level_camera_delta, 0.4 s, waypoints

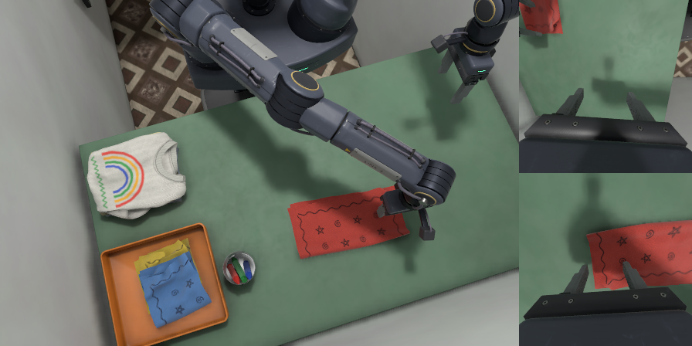R 334 943 151, 1 100 -8, -98 -1 -20, 64. L 443 813 428, 3 98 -20, -12 21 97, 80. Base. Camera 984, 0 97 25, 100 0 0

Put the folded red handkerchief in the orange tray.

R502526497 L500500500
